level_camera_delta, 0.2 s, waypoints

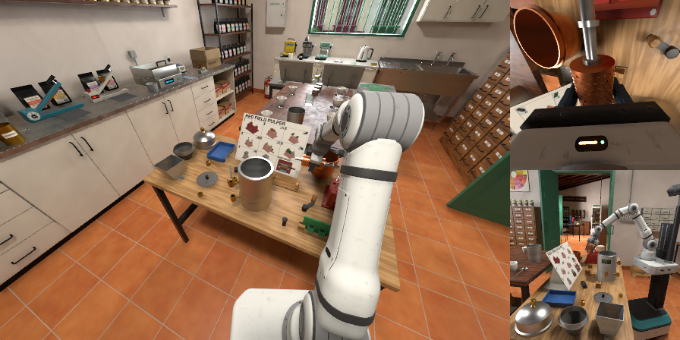R 281 541 658, 6 93 37, -34 36 -87, 59. Base. Camera 719, 0 66 75, 100 0 0

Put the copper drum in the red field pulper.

R552478477500497496490 B500500500
